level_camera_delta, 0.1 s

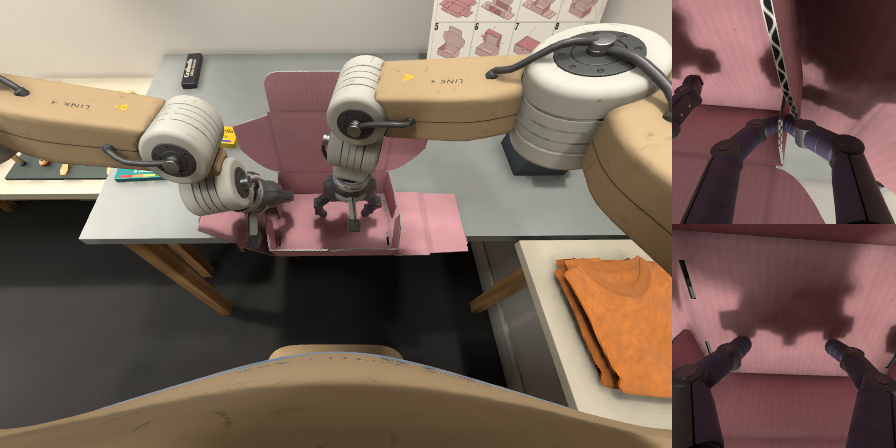R 22 531 334, -2 99 17, -100 -1 -3, 70, tips 0 -39 147, 0 48 148. L -121 509 349, 13 85 51, -99 15 -1, 0, tips 0 6 144, 0 -6 146. Base. Head 0 60. Camera 563, 0 87 50, 100 0 0

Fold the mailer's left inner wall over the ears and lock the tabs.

R512455494497477509496t500499500i500494499 L499504498499500501500t500476485i500538472 B500500500 E500499
